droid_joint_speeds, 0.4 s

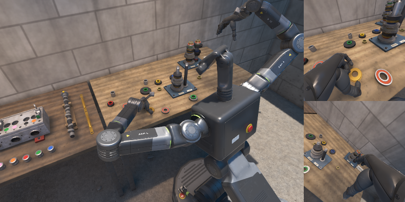R joints 24 124 40 98 -59 93 -152, 369 -344 381, 0 0 -100, 100 0 0, 96, tips 15 -12 123, 21 106 124, 4 106 125, -13 107 122, -28 104 102. L joints 131 71 -124 127 88 -32 49, 454 163 23, -15 -47 -87, -95 30 0, 37, tips 15 -11 112, 15 -82 113, 6 -44 74, -10 -41 66, -21 -39 59. Torso joints 134. Base. Camera -253 606 842, 62 -40 -67, -58 -81 -5

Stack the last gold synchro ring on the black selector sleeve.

[0.00, 0.00, 0.00, 0.00, 0.00, 0.00, 0.00, 0.00, 0.000, 0.000, 0.000, 0.000, 0.000, 0.000, 0.000, 0.000, 0.000, 0.000, 0.000, 0.000, 0.000, 0.000, 0.000, -0.03, -0.02, -0.01, -0.01, -0.04, 0.03, 0.02, 0.62, 0.000, 0.000, 0.000, 0.000, 0.000, 0.000, 0.000, 0.000, 0.000, 0.000, 0.000, 0.000, 0.000, 0.000, 0.000, 0.000, 0.000, 0.000, 0.000]
